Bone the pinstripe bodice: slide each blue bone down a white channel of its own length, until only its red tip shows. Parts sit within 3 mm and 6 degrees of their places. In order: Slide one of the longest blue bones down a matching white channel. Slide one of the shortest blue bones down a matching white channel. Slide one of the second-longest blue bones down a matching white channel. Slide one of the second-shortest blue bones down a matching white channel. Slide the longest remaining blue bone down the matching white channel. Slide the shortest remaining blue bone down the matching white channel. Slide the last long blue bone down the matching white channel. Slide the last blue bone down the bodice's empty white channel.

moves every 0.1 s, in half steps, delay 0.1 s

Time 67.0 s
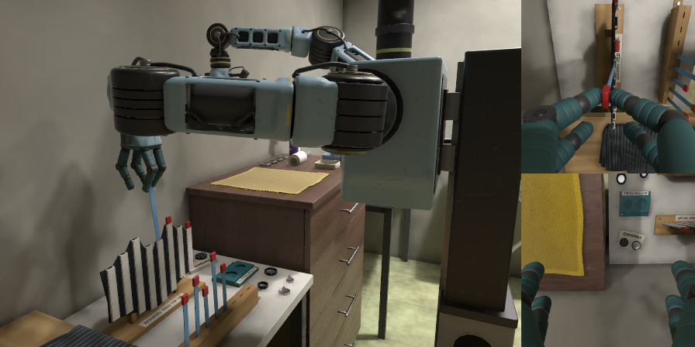C512 R470513531500600500454500411111t519434631i519566631m481566631r481434631e546467524 L433548454500600500589500454003t519508629i519488631m481478631r481523631e460500382

L514636491
L509630494t500503503i500501501
L505616497t500506504
L504588497t500506504
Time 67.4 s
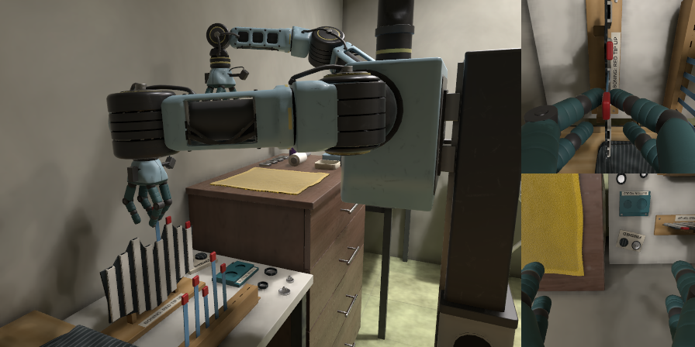C512 R470513531501600500454500411111t519434631i519566631m481566631r481434631e546468523 L435568452500600500589500454002t519508630i519490631m481478631r481523631e459508380

L504560497t500501501
L504534497t500498499
hold
hold
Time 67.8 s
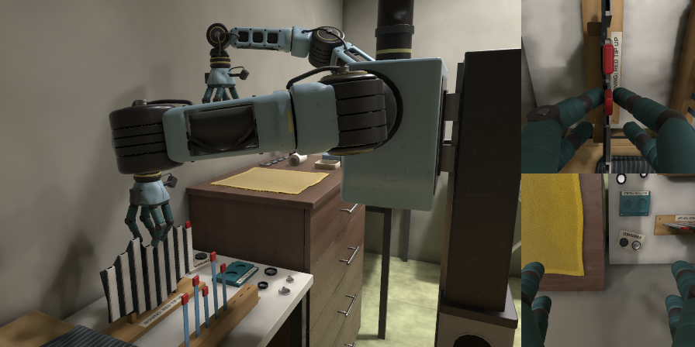C512 R470513531500600500454500411111t519434631i519566631m481566631r481434631e546468524 L435578452500600500589500454004t519510632i519490631m481478631r481523631e460513380

hold
hold
L502496500t500512500i500488500m500501500r500499500
L502488498t500513500i500487500m500499500
L504464497m500499500
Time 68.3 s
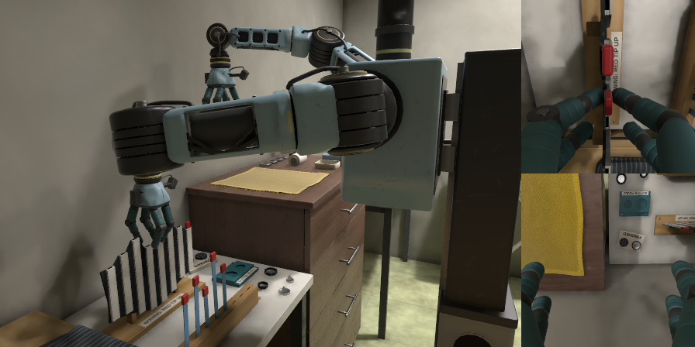C512 R470513531500600500454500411111t519434631i519566631m481566631r481434631e546468524 L435578452500600500589500454008t519512631i519488631m481478631r481523631e460514380

L511438494
L537428482
L569432466
L598452449m500501500
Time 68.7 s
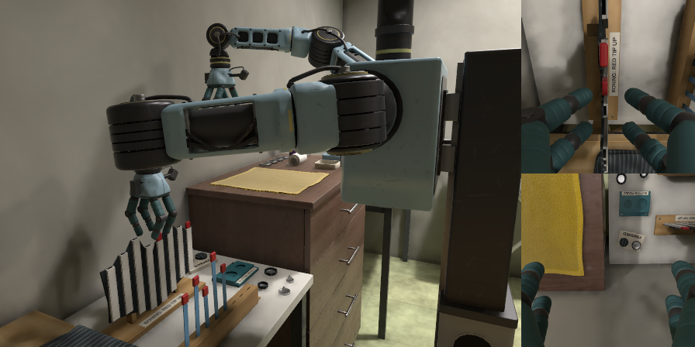C512 R470513531501600500454500411111t519434631i519566631m481566631r481434631e546468524 L436571452500600500589500454029t519523631i519478631m481477631r481522631e459511378

L614470440r500501500e502488430
L623486434e506492427
L627498433e508494437
L627512433
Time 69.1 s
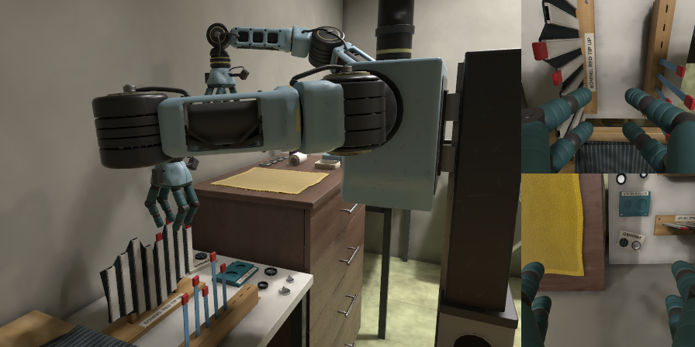C512 R470513531501600500454500411111t519434631i519566631m481566631r481434631e546468524 L452565444499600501589501454029t519523631i519478631m481478631r481523631e459509367

L622528438
L598560449
L568588466
L539602480
